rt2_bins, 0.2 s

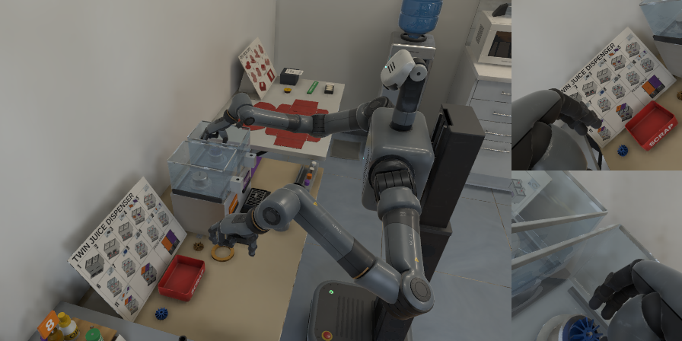R 719 -162 262, 5 1 -100, 98 21 5, 48, tips 17 14 124, 26 79 125, 6 79 125, -13 40 67. L 457 434 367, 9 -1 -100, -98 17 -9, 83, tips 16 2 124, 28 -96 126, 6 -101 124, -13 -40 67. Base. Camera 247 1094 1115, 19 -79 -59, -97 -24 1

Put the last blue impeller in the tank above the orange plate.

0 125 125 150 128 128 128 127 128 128 128 128 128 128 128 128 128 128 128 128 142 135 107 128 128 129 83 128 123 128 128 132 128 128 134 128 128 128 128 128 128 128
